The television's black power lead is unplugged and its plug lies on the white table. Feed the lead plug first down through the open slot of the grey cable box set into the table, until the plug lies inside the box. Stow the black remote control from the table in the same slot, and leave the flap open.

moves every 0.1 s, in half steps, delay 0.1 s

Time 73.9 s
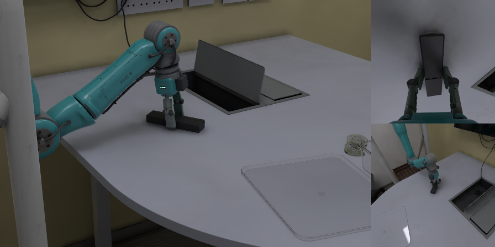C524 R495657618514599509541486590042

hold
hold
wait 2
R500488502504502496500
R503476506505506493500
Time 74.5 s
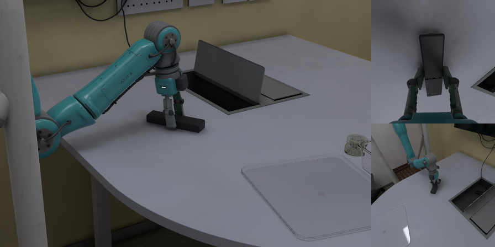C524 R495657618514599509541486590041

R507458513507510491500
R515444527509514489500
R529448551507518493500
R541464572504520500500
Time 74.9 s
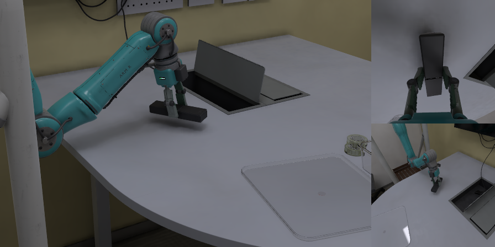C524 R497649622521597513546479586041

R548480584500520504500
R549492586497522506500
R549496588495522509500
R549496588495522509500
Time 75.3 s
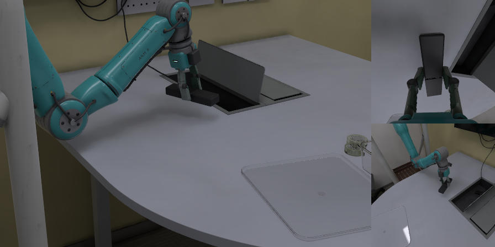C524 R507645639520598509560481577041

R551496585497522506500
R551496585500522502500
R551498587502522500500
R549502586502522498500
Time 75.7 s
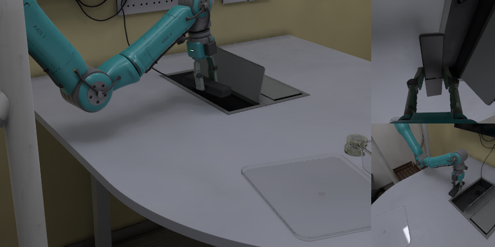C524 R519645659516599502574487566041

R541512572502520498500
R532520555502516498500
R519520534502510498500
R510516517502506498500
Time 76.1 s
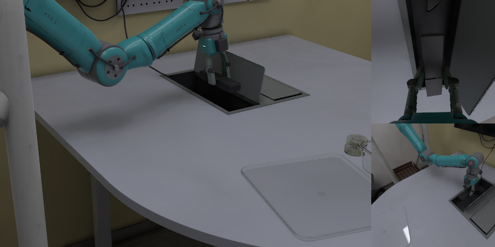C524 R528648675516599500583486555041

R505510506
hold
hold
hold
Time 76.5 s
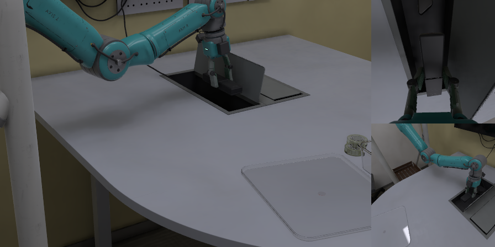C524 R530650678517599500584485552041

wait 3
R500494496
hold
R500496498
hold
hold
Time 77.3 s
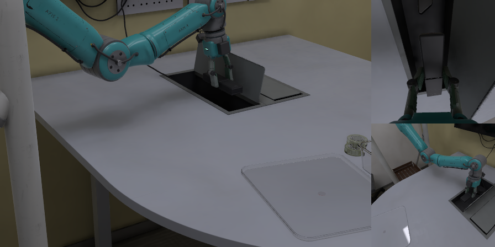C524 R530650677517599500584485552041

R498506498
R498520498
R498542500498500500500
R498562500
R500576498500500500500
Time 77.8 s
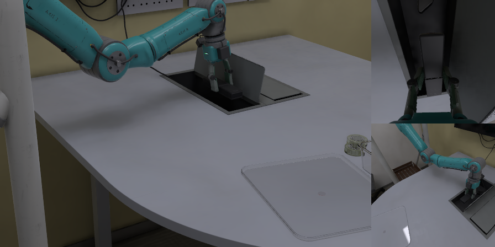C524 R530656678517599500584486552041

R500578498
R498564498
R498546498
R498530498
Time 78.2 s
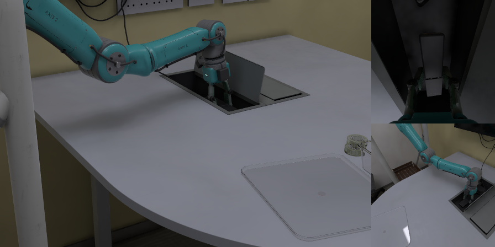C524 R530672678516599499584486552041

R498520498500500500510
R500508498500500500509
R500500500
hold
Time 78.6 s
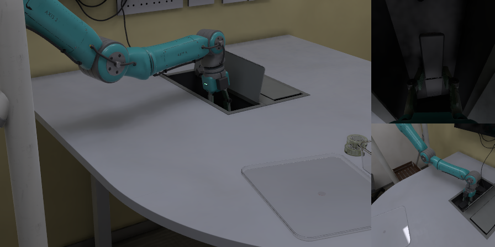C524 R530678677517599499584486552041

R498496498
hold
hold
hold
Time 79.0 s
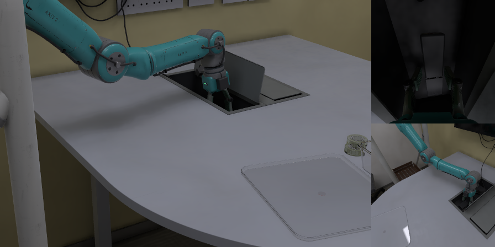C524 R530678678517599499584486552052

hold
hold
R500486500
R500474500
R498452498
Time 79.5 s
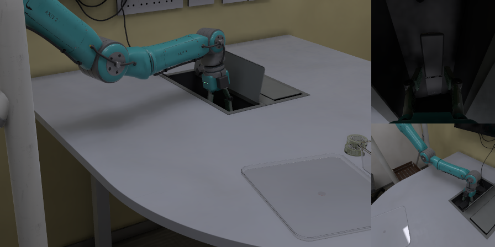C524 R530676678517599499584486552051

R498434498
R500414498
R498402498500500500510
R487398491
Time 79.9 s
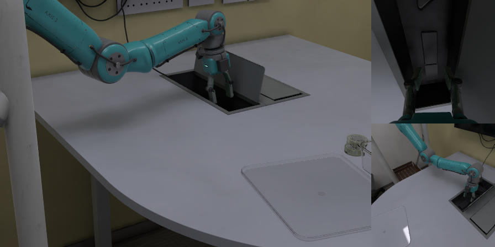C524 R530661677517599500584486553051

R476404484500500500537
R466424477
R459444476498500502536
R468464479
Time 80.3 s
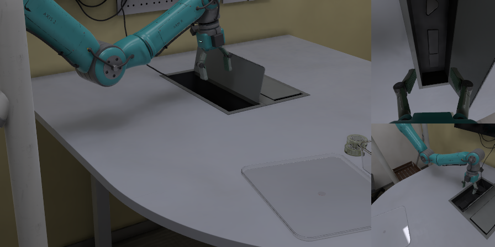C524 R524642674517598500584485553086

R479480486
R489490493
hold
hold
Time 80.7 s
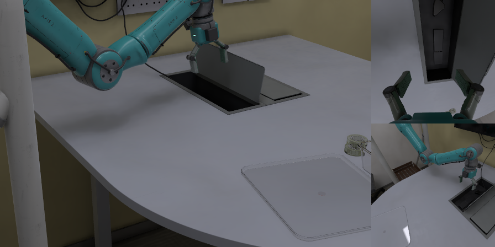C524 R520638672517599499584486553096

hold
hold
hold
hold
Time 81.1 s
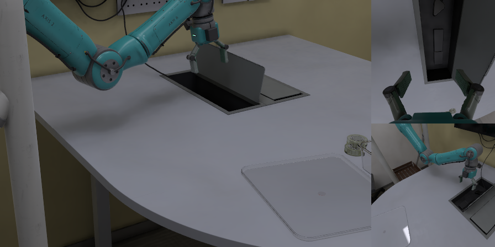C524 R520639672516599499584487553096

hold
hold
hold
hold
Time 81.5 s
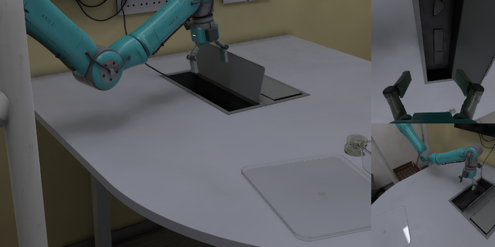C524 R520639672516599499584487553096

done
